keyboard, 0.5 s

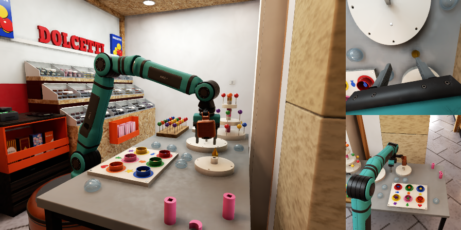R 149 247 861, 2 99 13, 98 0 -22, 64. Camera 1101, 0 15 99, 100 -1 0

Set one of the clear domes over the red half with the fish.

> d103 r3 w56
